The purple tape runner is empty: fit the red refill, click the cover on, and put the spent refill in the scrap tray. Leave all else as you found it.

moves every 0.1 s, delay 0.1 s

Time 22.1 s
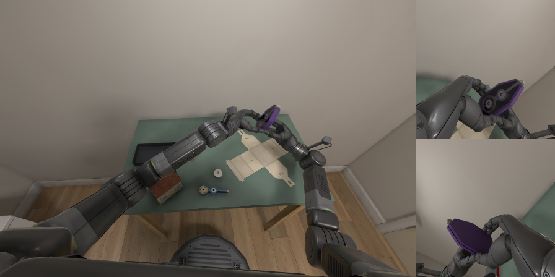C551 R560617362405469507507501600047t515516624i524579625m506579625r491541561l479540555e580626260 L552615362593536498497501400051t515486624i523420625m507420625r490457556l478458551e443612294 E503550

R501499499r500501497l500501498
R502499498r500501497l500501498 L497498500
R502500498 L496497500
R503500498 L494497500
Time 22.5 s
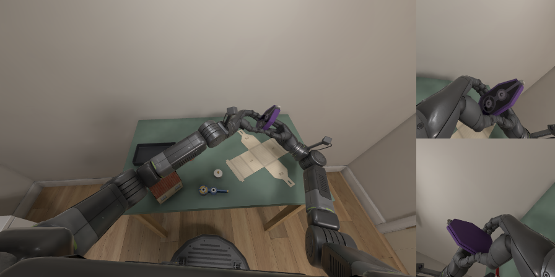C551 R560617362405469507507501600047t515516625i523578625m507578625r490541558l478541553e580626261 L553615362593536497497501400051t515486624i523420625m507420625r490457556l478458551e443612294 E503550

R504500499t505550479r500501499l500500499 L493496500
R506500499 L492496501
R504500499 L494497499
R503499499 L494498499
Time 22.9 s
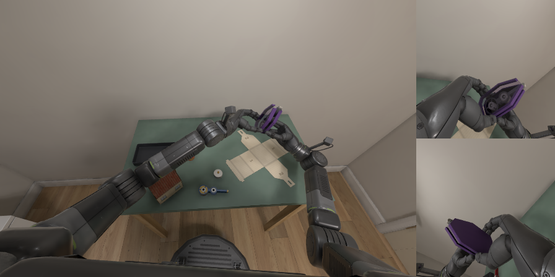C551 R561618362405469507507502600047t515515625i523578625m507578626r490542556l478542551e580626261 L551614363593536498497501400051t515486624i523420625m507420625r490457556l478458551e442612294 E503550

R502499499 L494497499
R503499499 L494497499
R503500499 L494497499
R503500499 L494497500
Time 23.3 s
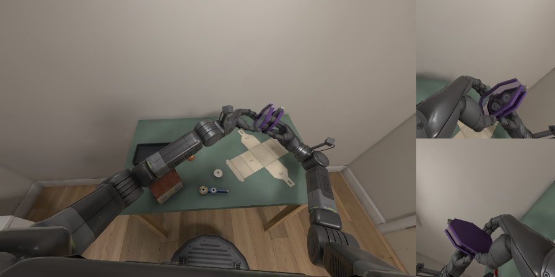C551 R563618362405469507507502600047t515515625i523578625m507578626r490542556l478542551e581625261 L549614363593536498497501400051t515486624i523420625m507420625r490457556l478458551e440612294 E503550

R503500499 L494497500
R503500499 L494497500
Le495497502
hold
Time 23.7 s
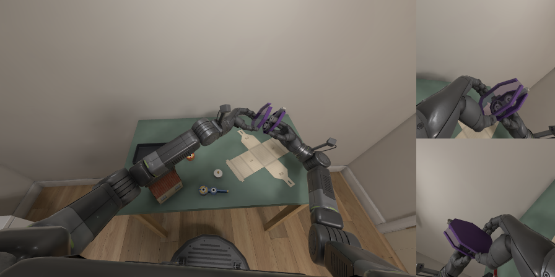C551 R565619362405468507507501600047t515515625i523578625m507578626r490542556l478542551e582625261 L547613363593536498497501400051t515486624i523420625m507420625r490457556l478458551e438611294 E503550

hold
hold
L491497499t507448479m498527491
L483496501500500502500
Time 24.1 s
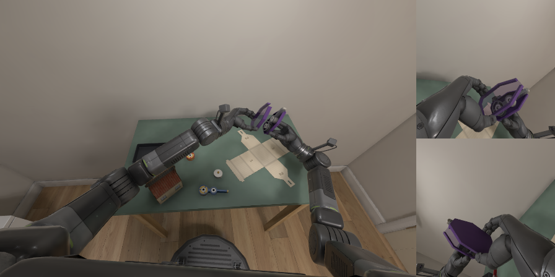C551 R565619362405469507507501600047t515515625i523578625m507578626r490542556l478542551e582625261 L547613363593536498497501400051t515486624i523420625m507420625r490457556l478458551e438611295 E503550

L475501506500499510500
L472508511501498519500
L470515516501498527500
L469521519501498532500t503448479i499527494
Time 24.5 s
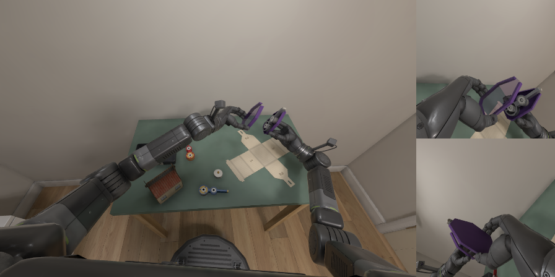C551 R565619362405469507507501600047t515515625i523578625m507578626r490542556l478542551e582625261 L537615366586551500499501400051t518486625i522420625m505421625r490457556l478458551e432607297 E503550

L468525520500497535500e498470523
Ri498472492m498472489 L468528520500497535500
L468532520500497535500t502448479
L469536520500497535500
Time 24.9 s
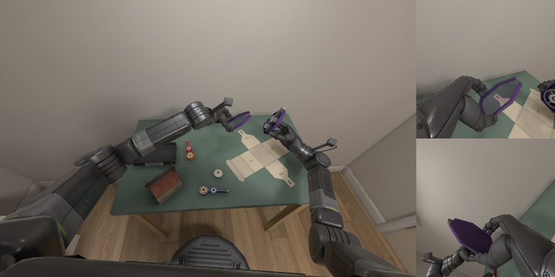C551 R565619361405469507507501600047t515515625i523578625m505577626r490542556l478542551e582625261 L524627374555584502502501400051t518486625i523420625m506421625r490457556l478458551e431597305 E503550

L470540520500497535500
L472541519500497533500
L476540516499498528500
L481537512499498522500e530497503
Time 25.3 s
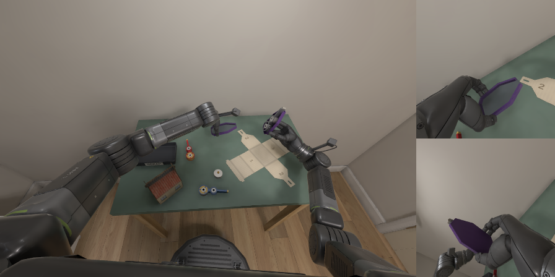C551 R565619361405469507507501600047t515515625i523578625m504577625r490542556l478542551e582625261 L511644382512599503505502400051t517486625i523420625m506421625r490457556l478458551e439592310 E503550

L487532507500499514500t502448479e523500500
L493526503501499507500
L497520500
Rt504550479 L499514499
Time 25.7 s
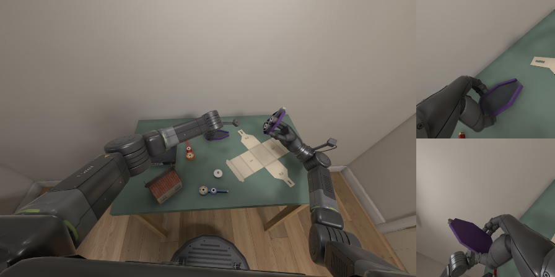C551 R565619361405469507507501600047t515515625i523578625m504577625r490542556l478542551e582625261 L506657385494600502506503400051t514486624i523420625m506420625r490457556l478458551e449592310 E503550

L499507499
L500502499
hold
hold
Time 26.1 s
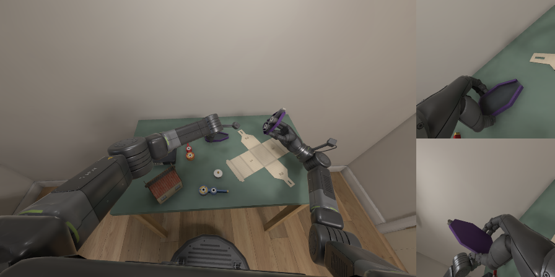C551 R565619361405469507507501600047t514515624i523577625m504577625r490542556l478542551e582625261 L506659385494600503506503400051t513486624i523420625m506420625r490457556l478458551e451593309 E503550

hold
Lt502472494i499514498m500514497
Lt501500500i500501500m500501500
L499498499t500501500i500499500m500499500
L499497499t500501500i500498500m500498500
L499490499i500498500m500498500
